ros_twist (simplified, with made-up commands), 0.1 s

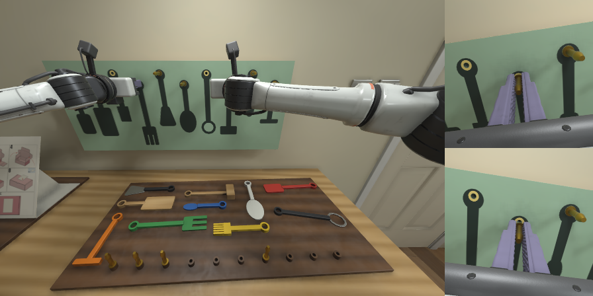R 739 -35 454, 100 2 0, 2 -100 0, 11. L 750 308 456, 100 2 0, 2 -100 0, 11. Base. Head -1 27. Camera 161 -1 491, 89 -1 -45, -1 -100 0

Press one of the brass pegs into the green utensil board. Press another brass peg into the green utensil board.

right_twist: {linear: {x: 0.021, y: 0.009, z: 0.007}, angular: {x: 0.00, y: 0.00, z: 0.00}}
right_gripper: {position: 0.000}
left_twist: {linear: {x: 0.000, y: 0.000, z: 0.000}, angular: {x: 0.00, y: 0.00, z: 0.00}}
left_gripper: {position: 0.000}
cmd_vel: {linear: {x: 0.000, y: 0.000}, angular: {z: 0.00}}
head: {pan: 0.00, tilt: 0.00}
